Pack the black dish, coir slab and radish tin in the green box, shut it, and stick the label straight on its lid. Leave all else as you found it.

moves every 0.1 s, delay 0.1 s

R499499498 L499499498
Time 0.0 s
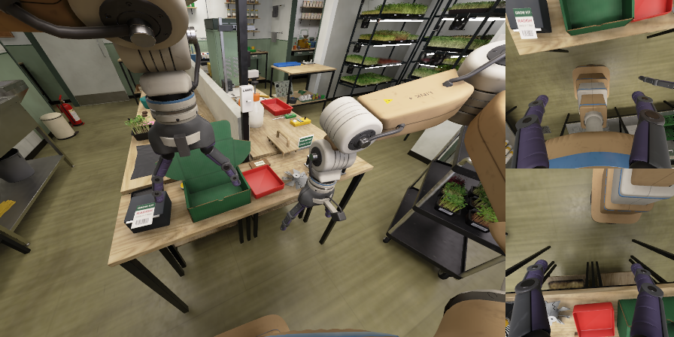C540 R539608319500600500404500471126t500426646i500574647e587515315 L473560306500600500596500529126t500575646i500426647e439488260

R499496498 L499497498
R499491499e503504503 L499492498e502493499
R500484499e504504505 L499485498e501484499
R500478499e503498505 L499478498e502478499
R499474498e502492503 L499473498e504476497
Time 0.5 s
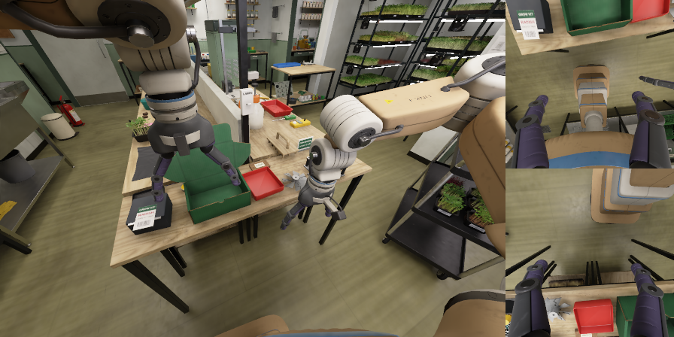C540 R539607319500600500404500471126t500426646i500574647e588520316 L473560306500600500596500529126t500575646i500426647e440489259

R499472498e501489502 L499472498e505476497
R499473498e501488502 L500474498e504477498
R499477498e500487502 L499478498e502479500
R500477499e500484501 L499477498e502479500
R500478499e500482501 L499478498e501479500
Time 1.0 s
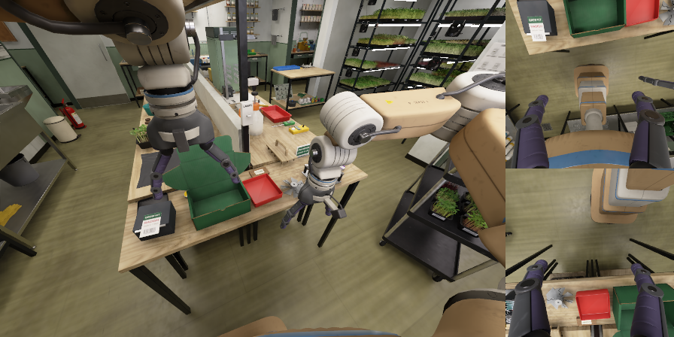C540 R539606319500600500404500471126t500426646i500574647e589526317 L473558307500600500596500529126t500575646i500426647e440488258

R499478498e499480500 L499479498e501479500
R499477498e499479500 L499478498e502479500
R499476498e499479500 L499477498e502479499
R499478499e499480500 L499478498e502480500
R499483499e499483501 L499483498e500481502
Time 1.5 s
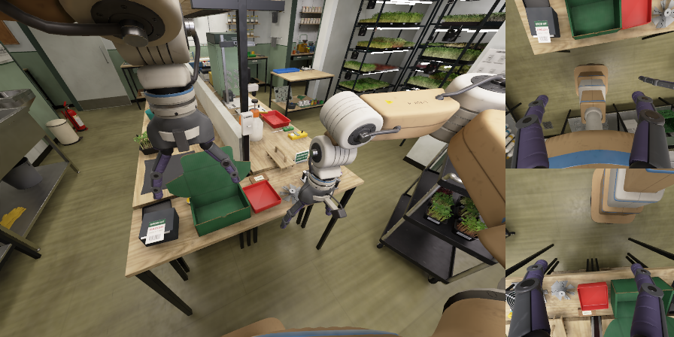C540 R539606320500600500404500471126t500426646i500574647e589526318 L473558307500600500596500529126t500575646i500426647e441487257

R499489498e499488501 L499489498e499486503
Le499495502
L499499498
hold
hold
hold
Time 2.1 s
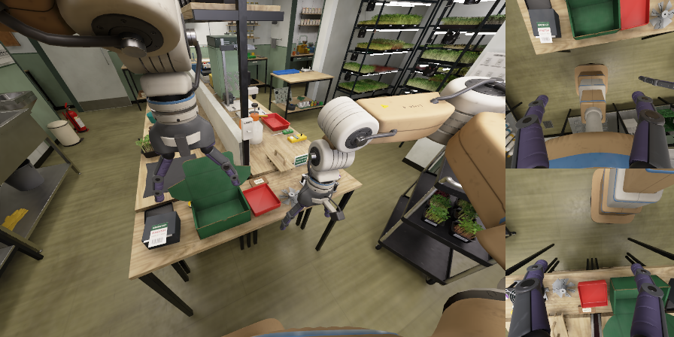C540 R539608320500600500404500471126t500426646i500574647e589527318 L473560307500600500596500529126t500575646i500426647e440486258

hold
L500501498500500499500
L503505498499499497500
L506509497498498496500
L510512497497497494500
L514516496496495491500
